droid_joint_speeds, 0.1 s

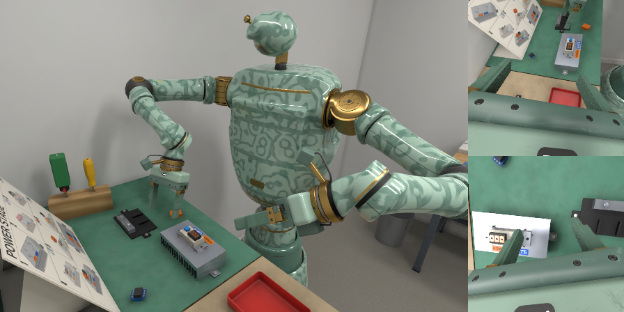R joints 101 34 -113 118 -140 77 59, 465 -112 120, 34 7 -94, 20 -98 0, 80. L joints 51 66 -38 105 -82 75 -97, 482 235 265, 20 -82 -54, -94 -1 -33, 110. Torso joints 331. Base. Camera 853 474 572, -71 -59 -38, -65 76 4

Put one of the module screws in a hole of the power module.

[0.07, 0.28, -0.03, -0.07, 0.32, -0.24, -0.62, 0.63, 0.00, 0.00, 0.00, 0.00, 0.00, 0.00, 0.01, 0.00, 0.000, 0.000, 0.000, 0.00]
